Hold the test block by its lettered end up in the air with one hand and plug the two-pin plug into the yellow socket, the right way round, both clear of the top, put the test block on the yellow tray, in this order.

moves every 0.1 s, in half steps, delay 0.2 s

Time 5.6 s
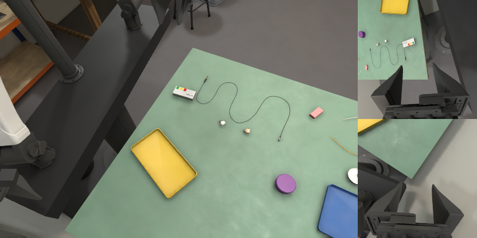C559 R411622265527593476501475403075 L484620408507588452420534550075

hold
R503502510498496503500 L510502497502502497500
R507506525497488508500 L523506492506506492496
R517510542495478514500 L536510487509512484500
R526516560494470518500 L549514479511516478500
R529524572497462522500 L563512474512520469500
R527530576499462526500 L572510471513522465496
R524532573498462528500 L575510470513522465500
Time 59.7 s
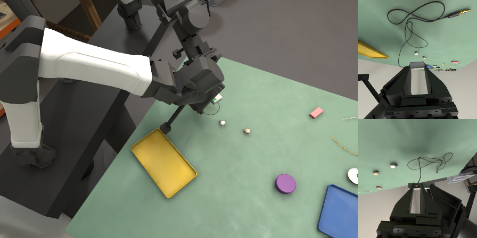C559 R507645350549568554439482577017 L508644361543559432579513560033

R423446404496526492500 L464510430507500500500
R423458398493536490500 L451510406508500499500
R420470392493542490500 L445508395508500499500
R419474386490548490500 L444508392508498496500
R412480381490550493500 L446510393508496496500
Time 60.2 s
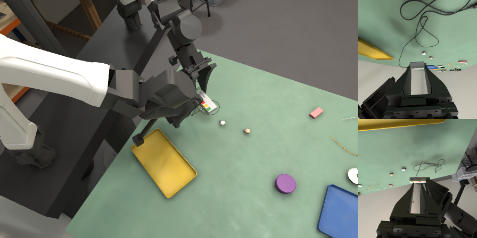C559 R493637336555568548448484584017 L501645351541560431581511557033

R403484384490550497500 L446512396508494496500
R399488387488548499500 L445512397509494494500
R398494388489546502500 L446512400507494493500
R392496386487544505500 L450520405507494493500
R386498387487542508500 L453530410507494493500
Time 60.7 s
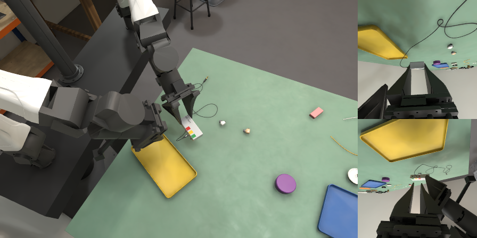C559 R477634316568568528471490595017 L489645330540560431584507554033

R384498393487542511500 L461540416505494493500
R384498401489540512500 L468546424502494494500
R384504411492536511500 L475548435501494496500
R387506420496534512500 L480544449
R402504431497528510500 L488532462500494497500
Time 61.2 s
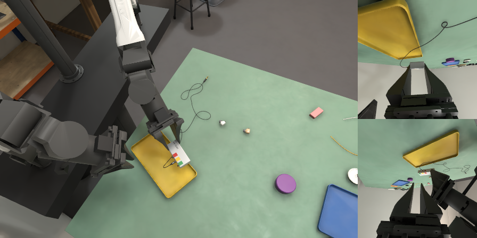C559 R460629295574567504498496600017 L480648312541558430585504553033

R423496446497520508500 L492520473
R446494466499512504500
R463496483
hold
R487496505502496501500 L499506487
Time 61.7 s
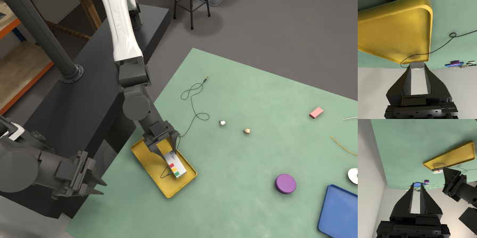C559 R446627280572568486519501598017 L477653307542558431584503554033

hold
hold
L494522498
L488536506
L483544507496496502500
L479552505493496503500
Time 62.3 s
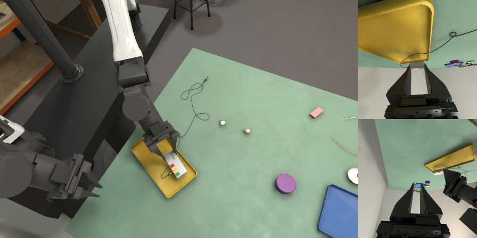C559 R445627280571569486519501598017 L477653307543558431584503554033

L480554501493494503500
L484548491
L491544489
L496540492493496500500
L498538496
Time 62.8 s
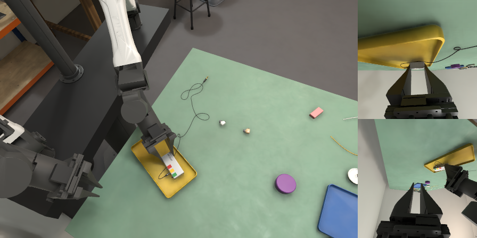C559 R445627280571569486519501598017 L474659308543557430583505555033

L495542504
L490554515508500503500
L481570526515504506500
L478578534521504508500
L478584538523504509500
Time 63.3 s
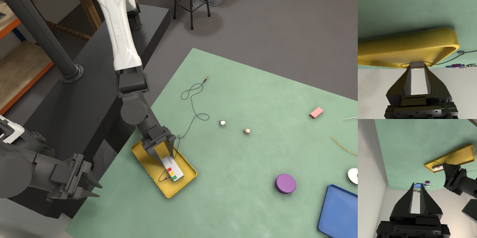C559 R445627280571569486519501598017 L474659306542555428584507554033

L479584539
L479584539
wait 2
L485562528518502506500
L489538519512502504510
L493516507504502501509
L497498498500500500506
L496494495497500500500
hold
L493494495
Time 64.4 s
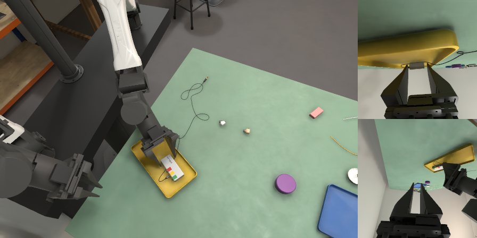C559 R445627280571569486519501598017 L475659306543555428583506555048

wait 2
L493492495
L490474500
L487452505
L479428519500500500500
L472404536500500500505
L468380563
L467372587500496500509
L471380610500496500500
L474396619503494500503
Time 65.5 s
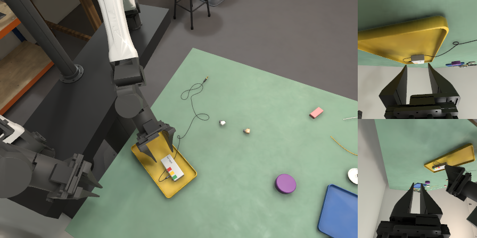C559 R445627280571569486519501598017 L471648310542554427584506553057

L478422614
L478446600
L482468578
L487486560
hold
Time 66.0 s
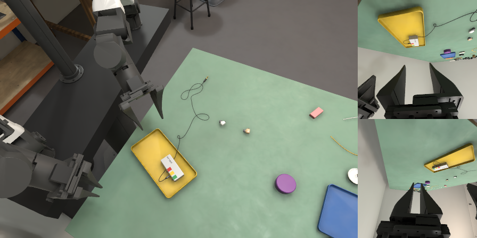C559 R445627280571569486519501598017 L467630325543552426584508554060

hold
hold
hold
hold
hold
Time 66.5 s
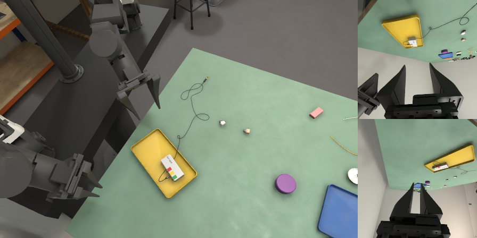C559 R445627280571569486519501598017 L466628330543554428584506554060

hold
hold
hold
hold
hold
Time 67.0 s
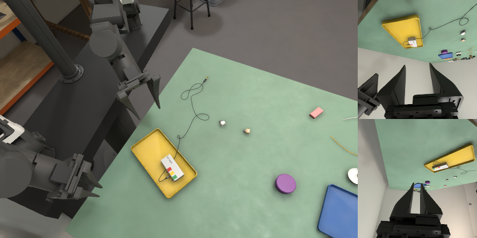C559 R445627280571569486519501598017 L466628330543554428584506554060

hold
hold
hold
hold
hold
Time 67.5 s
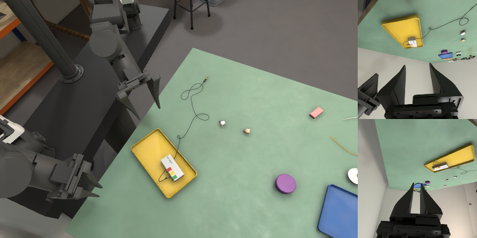C559 R445627280571569486519501598017 L466628330543554428584506554060

done
